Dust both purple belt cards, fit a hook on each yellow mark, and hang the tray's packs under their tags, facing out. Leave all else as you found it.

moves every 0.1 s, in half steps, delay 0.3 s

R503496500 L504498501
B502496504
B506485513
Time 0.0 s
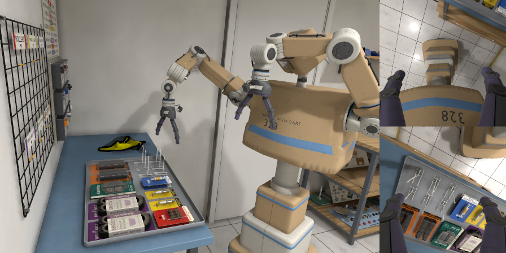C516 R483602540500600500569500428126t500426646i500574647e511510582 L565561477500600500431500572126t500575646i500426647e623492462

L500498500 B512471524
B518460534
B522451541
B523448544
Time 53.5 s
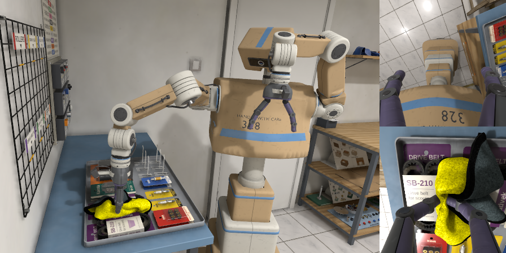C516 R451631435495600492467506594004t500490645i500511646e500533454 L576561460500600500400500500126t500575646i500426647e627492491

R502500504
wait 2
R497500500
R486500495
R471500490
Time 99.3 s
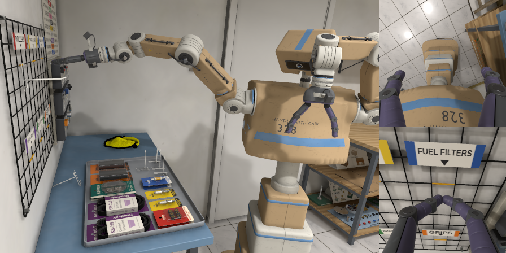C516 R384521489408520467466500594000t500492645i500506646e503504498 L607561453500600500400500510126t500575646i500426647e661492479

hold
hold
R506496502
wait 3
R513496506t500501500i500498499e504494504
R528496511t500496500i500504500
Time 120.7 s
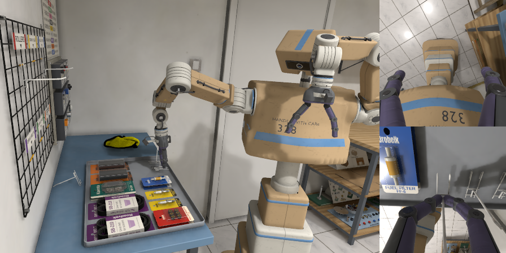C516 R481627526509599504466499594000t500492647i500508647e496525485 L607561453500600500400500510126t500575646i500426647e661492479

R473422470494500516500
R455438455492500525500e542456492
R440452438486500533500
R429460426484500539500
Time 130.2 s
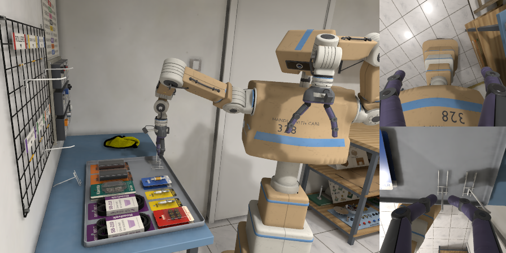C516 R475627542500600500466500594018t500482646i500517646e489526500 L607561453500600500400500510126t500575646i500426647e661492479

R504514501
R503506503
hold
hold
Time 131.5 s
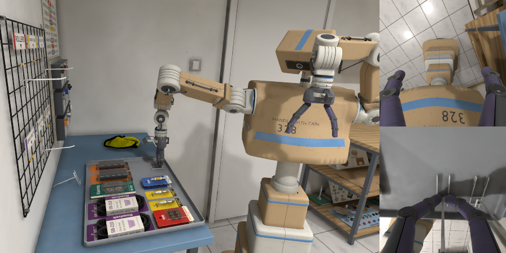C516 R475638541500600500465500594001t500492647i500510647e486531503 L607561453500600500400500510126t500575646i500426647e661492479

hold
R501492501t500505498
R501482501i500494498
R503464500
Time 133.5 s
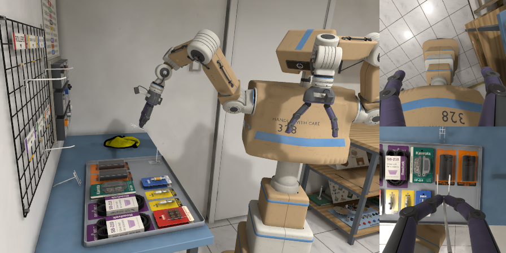C516 R455580515463592487467499594000t500493646i500509647e515500487 L607561453500600500400500510126t500575646i500426647e661492479

R451424432488500532500
R450422429488500532500
R450422429488500532500
R449420431486500533500
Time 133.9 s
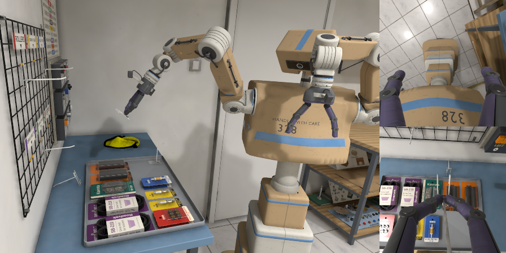C516 R443563499443580480466499594000t500493646i500509647e524497483 L607561453500600500400500510126t500575646i500426647e661492479

R451422432486500533500
R451422432488500532500
R449422431489500533500
R448424429489500533500
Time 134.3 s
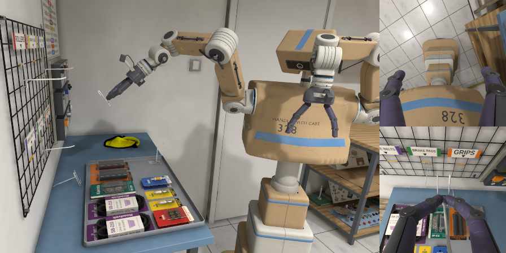C516 R430544482425561473467500594000t500493646i500509647e530499477 L607561453500600500400500510126t500575646i500426647e661492479

R448426432488500532500
R441438440490500526500
R436452449493500520500
R432470459495500514500
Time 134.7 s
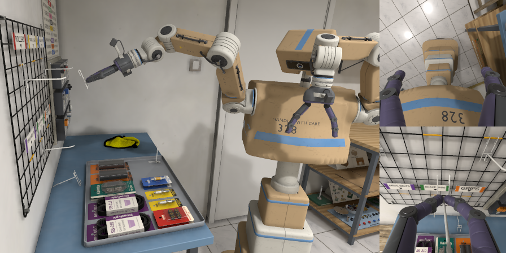C516 R418528466414541469466500594000t500493646i500509647e531503472 L607561453500600500400500510126t500575646i500426647e661492479

R435482471496500510500
R444492482
R458494490
R476496497
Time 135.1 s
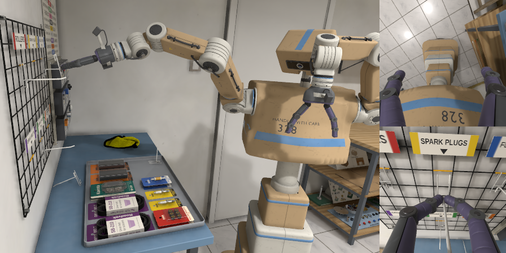C516 R405521457411531468466500594000t500493646i500509647e524506473 L607561453500600500400500510126t500575646i500426647e661492479

R490498502
Rt500503499i500493497
hold
hold
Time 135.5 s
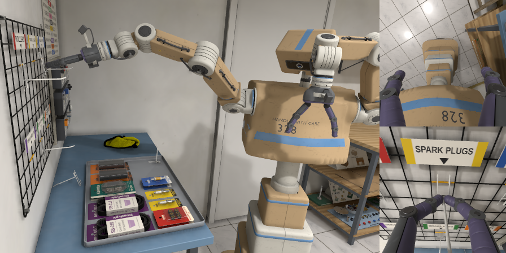C516 R397521454410530468466500594000t500493646i500509647e515509476 L607561453500600500400500510126t500575646i500426647e661492479

hold
hold
R503496505
hold
hold
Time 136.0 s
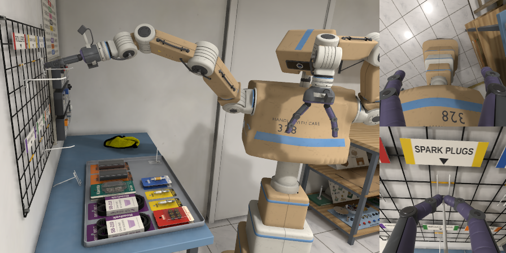C516 R397521454410530468466500594000t500493646i500509647e515509476 L607561453500600500400500510126t500575646i500426647e661492479

hold
R497498500500502497500
R491498495500502494500
R487498494498502493500
R487500494498502493500
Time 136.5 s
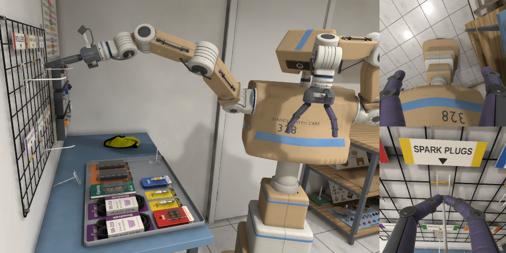C516 R397521454410530468466500594000t500493646i500509647e514509477 L607561453500600500400500510126t500575646i500426647e661492479

R490500496498502496500
R496502499
R503506503500500503500
R506512502498500506500
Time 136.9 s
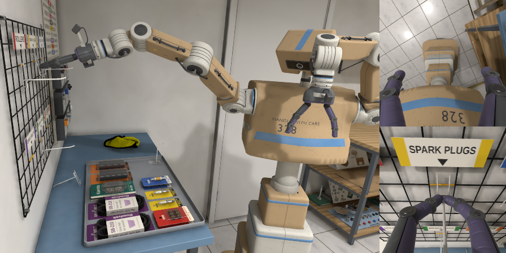C516 R393522452411534470468502595000t500493646i500509647e509510481 L606561453500600500400500510126t500575646i500426647e661492479

R504514501495500512500
R503516503494500516500
R502514504494500516500
R503508503497500513500
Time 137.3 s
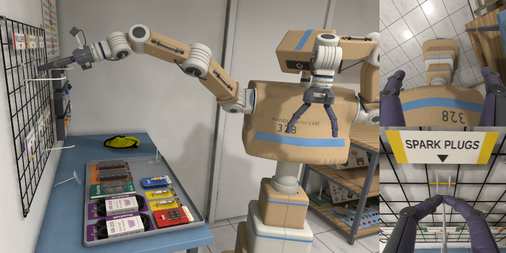C516 R393524452411533469469503595000t500493646i500509647e510511479 L607561453500600500400500510126t500575646i500426647e661492479

R503502503
hold
R504498504499500501500
hold
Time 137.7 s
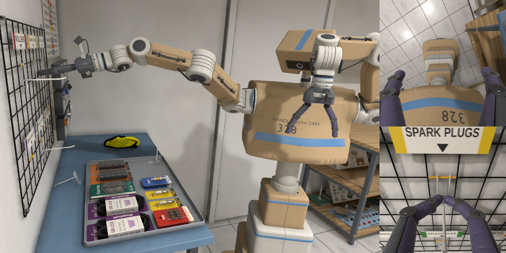C516 R392527452408522468468503595000t500493646i500509647e513516472 L607561453500600500400500510126t500575646i500426647e661492479

hold
hold
hold
R504496501e496498504
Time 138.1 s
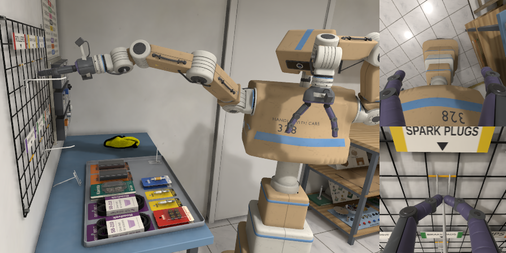C516 R392527452407520468468503595000t500493646i500509647e514516472 L607561453500600500400500510126t500575646i500426647e661492479

hold
R504494501
hold
hold
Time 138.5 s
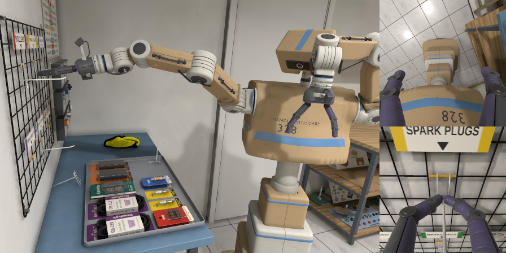C516 R392528452407520468468503595000t500493646i500509647e514516472 L607561453500600500400500510126t500575646i500426647e661492479

hold
Rt500502499i500497499
Rt500501500i500499500
Rt500498500i500502500
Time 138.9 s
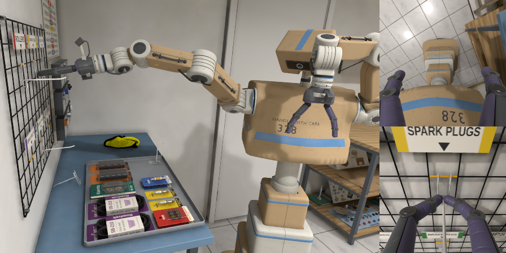C516 R393527452407520468468503595000t500493646i500509647e514516472 L607561453500600500400500510126t500575646i500426647e661492479

Rt500496500i500504500
Rt500489499i500509499
Rt500491500i500507500
Rt500495500i500504500
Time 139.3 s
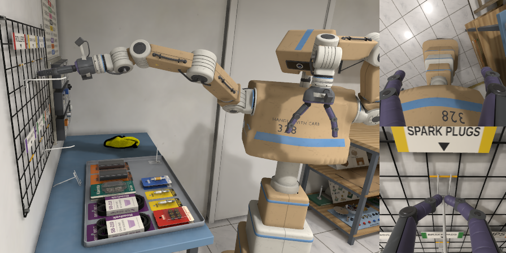C516 R393527452407520468468503595004t500491647i500511647e514516472 L607561453500600500400500510126t500575646i500426647e661492479

Rt500499500
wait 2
R509496505
R517496507
R533496514
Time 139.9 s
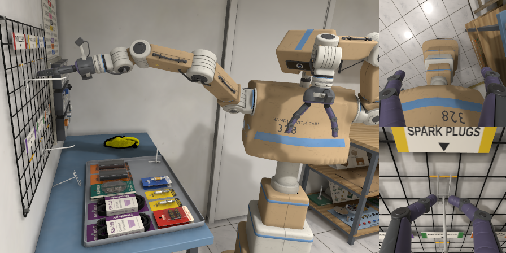C516 R393527452407520468468503595018t500482646i500517647e514516472 L607561453500600500400500510126t500575646i500426647e661492479

R551496518
R570496527
R583498533501500499500e564480479
R588506543502500494500e563476486
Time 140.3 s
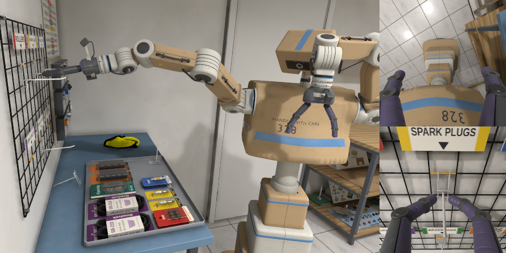C516 R399527454407520468468503595018t500482646i500517647e520514469 L607561453500600500400500510126t500575646i500426647e661492479

R584516550504500490500e552476495
R574530561506500484500e536474508
R559544569509500478500e515470519
R550554576511500472500
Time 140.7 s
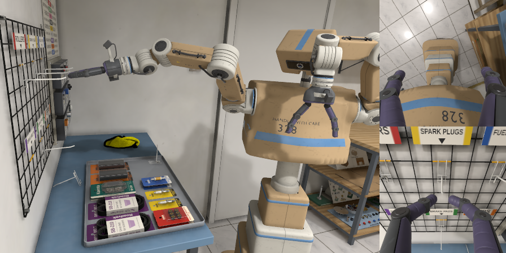C516 R414529461408522468468503595018t500482646i500517647e530511466 L607561453500600500400500510126t500575646i500426647e661492479

R545562582512500468500
R545568585512500465500
R545568585512498465500
R545566585514498467500
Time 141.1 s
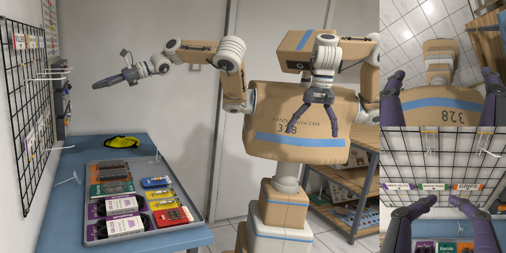C516 R427541477414541471469501595018t500482646i500517647e534503471 L607561453500600500400500510126t500575646i500426647e661492479

R543566584514498467500
R543566584512498465500e460484545
R542566583512498465500e457488545
R543568584514500467500e454496542
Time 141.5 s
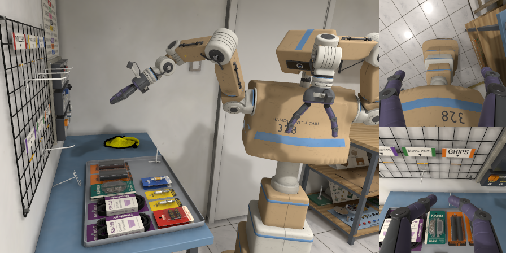C516 R437557495426562475468500595018t500482646i500517647e528498480 L607561453500600500400500510126t500575646i500426647e661492479

R543568584512500468500e451504537
R543566581512498468500e448512537
R542564583512498468500e448518537
R543568584514498467500e444522539
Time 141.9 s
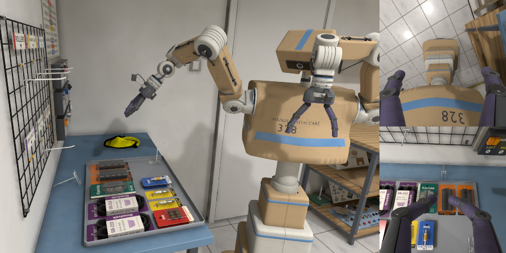C516 R445570510441578480467500595018t500482646i500517647e521496487 L607561453500600500400500510126t500575646i500426647e661492479

R540566581512500468500
R542566583512500468500
R542566580511498470500
R543566581512498468500
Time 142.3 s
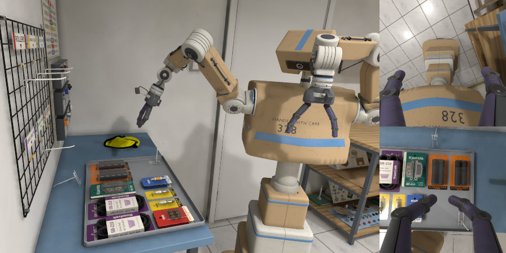C516 R455588530464592487466500594018t500482646i500517647e507500498 L607561453500600500400500510126t500575646i500426647e661492479

R540564578511500470500
R534556570510500474500
R531550562510498477500
R524534545507498483500
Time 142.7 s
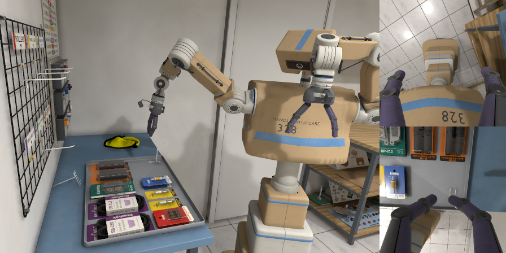C516 R463601545484598494465500594018t500482646i500517647e498507505 L607561453500600500400500510126t500575646i500426647e661492479

R517520529504500490500
R509508514
hold
hold
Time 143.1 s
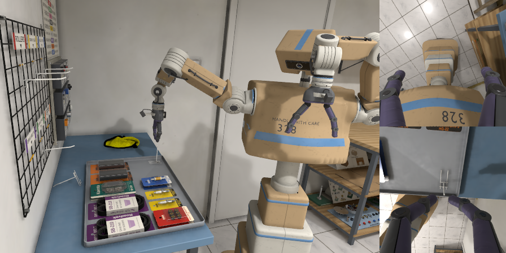C516 R469611556499600499464501593018t500482646i500517647e490516512 L607561453500600500400500510126t500575646i500426647e661492479

hold
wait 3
R501496501
hold
R501498501
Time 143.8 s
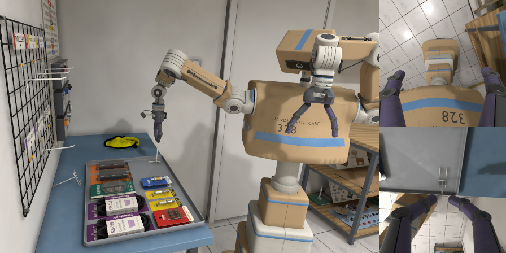C516 R469611557500600500464500593018t500482646i500517647e489517513 L607561453500600500400500510126t500575646i500426647e661492479

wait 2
R503506503
R503518503501502499500
R503538500
R501552499500502500500
R501562501
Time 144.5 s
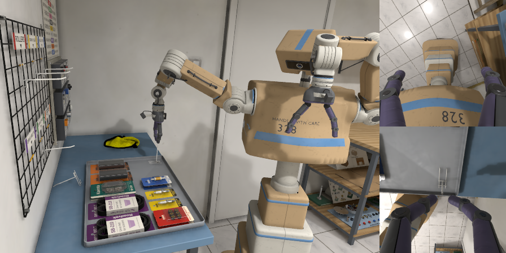C516 R469614557500600500465500594018t500482646i500517647e489518513 L607561453500600500400500510126t500575646i500426647e661492479

R501568501500502503500
R504564501
R504554501
R501540501
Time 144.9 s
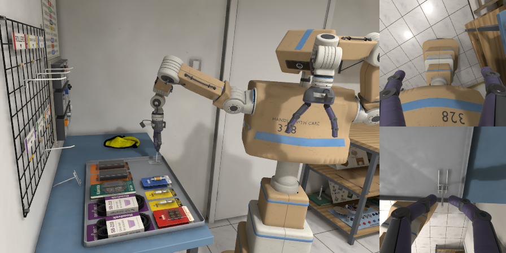C516 R469627557501600500466500594018t500482646i500517647e485525516 L607561453500600500400500510126t500575646i500426647e661492479

R501526501
R503514503
R501506501500500500500
hold
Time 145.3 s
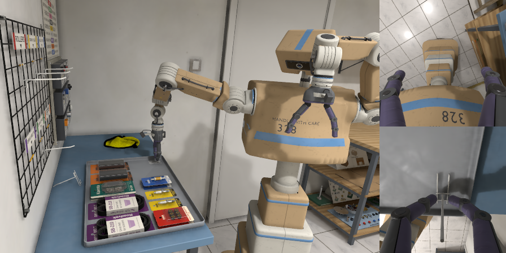C516 R469637557500600500466500594018t500482646i500517647e483531518 L607561453500600500400500510126t500575646i500426647e661492479

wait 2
Rt500506500i500495500
R503496500
Rt500506500i500495500
Rt500506500i500495500
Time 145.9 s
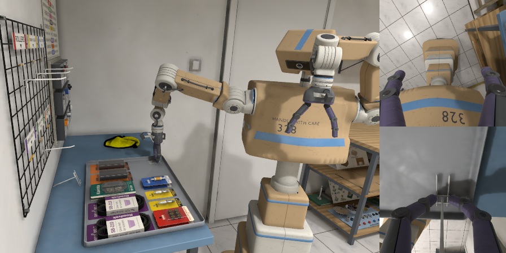C516 R469638557500600500466500594018t500482646i500517647e483531519 L607561453500600500400500510126t500575646i500426647e661492479

Rt500506500i500495500
Rt500506500i500495500
Rt500501500i500499500
Rt500503498i500494497
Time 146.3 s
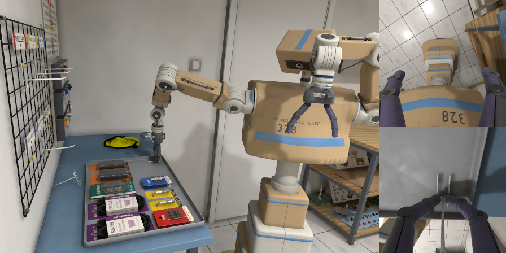C516 R469638557500600500466500594003t500491646i500511647e483531519 L607561453500600500400500510126t500575646i500426647e661492479

hold
Rt500505498i500493498
Ri500494498
hold
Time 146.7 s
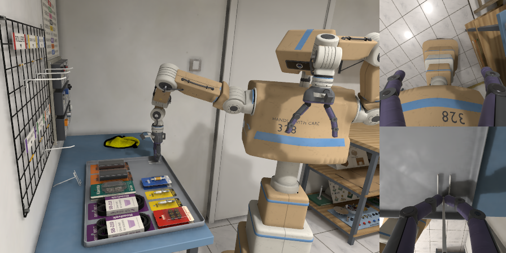C516 R469638557500600500466500594000t500493646i500509646e483531519 L607561453500600500400500510126t500575646i500426647e661492479

hold
R503492503
R503484503
R503468500
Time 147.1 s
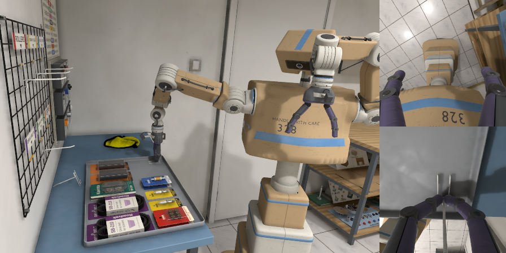C516 R469638557500600500466500594000t500493646i500509647e483531519 L607561453500600500400500510126t500575646i500426647e661492479

R501452493499500501500e511470488
R496442480498500506500e517458481
R492438464496500510500
R484442440494500516500
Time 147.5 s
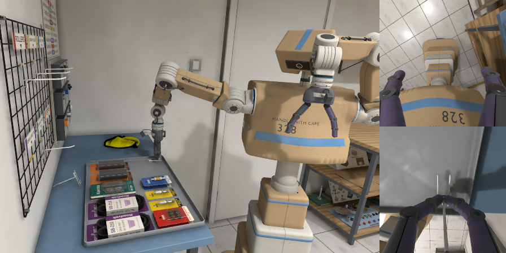C516 R469632556500600500466500594000t500493646i500509647e485527516 L607561453500600500400500510126t500575646i500426647e661492479

R477452421493500520500
R475460408490500523500
R473462401489500525500
R471464397489500528500
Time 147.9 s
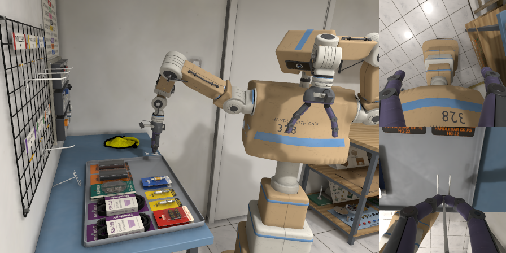C516 R465621544488599497466499594000t500493646i500509647e491517508 L607561453500600500400500510126t500575646i500426647e661492479

R473466398489500528500e544468453
R473464398489500528500e545472455
R471464400489500528500
R471464400489500528500
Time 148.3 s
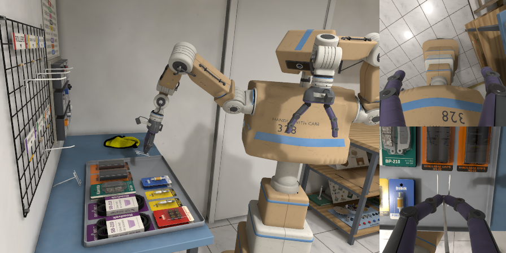C516 R458614521469595490466499594000t500493646i500509647e500509496 L607561453500600500400500510126t500575646i500426647e661492479

R471464400489498528500
R471464397489498528500
R471464397489500528500e554510439
R471464400489500528500e554518439
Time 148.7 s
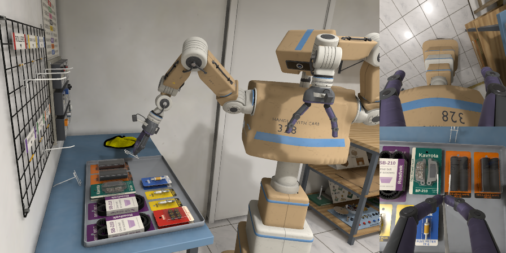C516 R451607499451585483466500594000t500493646i500509647e511506484 L607561453500600500400500510126t500575646i500426647e661492479

R471464400490500529500e559528437
R471466400490500529500e560536438
R471466400489500528500e555542444
R471466400489500528500e555548447
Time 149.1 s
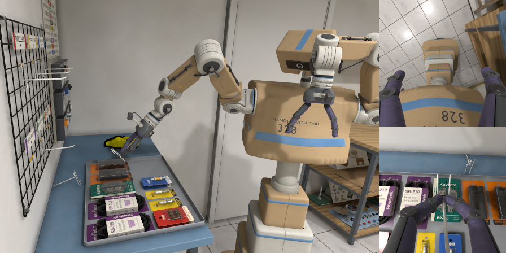C516 R443599477435572477466500594000t500493646i500509647e523509471 L607561453500600500400500510126t500575646i500426647e661492479

R471466400490500529500e550552453
R470464398490500529500
R470462398490500529500
R469464403489500528500
